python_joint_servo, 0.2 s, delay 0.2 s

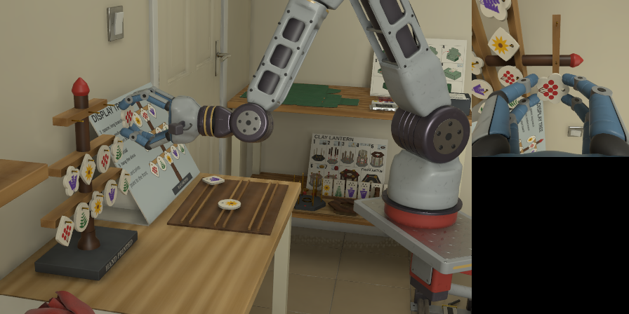R joints -2 26 128 38 -68 -16, 922 -126 304, 84 -55 -2, 3 0 100, 36, tips 19 -26 146, 18 26 146, -18 25 146, -18 -26 146. Torso joints 385. Base. Camera 1152 1109 614, -33 -89 -30, -94 34 2
arm.servo_j([-0.027, 0.447, 2.239, 0.665, -1.178, -0.287])
arm.gripper.move(0.036)
arm.move_thumb(0.019, -0.026, 0.146)
arm.move_index(0.018, 0.026, 0.146)
arm.move_middle(-0.018, 0.025, 0.146)
arm.move_ring(-0.018, -0.026, 0.146)
torso.move(0.385)
base.move(0.000, 0.000, 0.000)

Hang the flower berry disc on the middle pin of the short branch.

arm.servo_j([-0.030, 0.480, 2.196, 0.662, -1.206, -0.279])
arm.gripper.move(0.021)
arm.move_thumb(0.019, -0.018, 0.144)
arm.move_index(0.018, 0.014, 0.143)
arm.move_middle(-0.018, 0.013, 0.143)
arm.move_ring(-0.018, -0.013, 0.143)
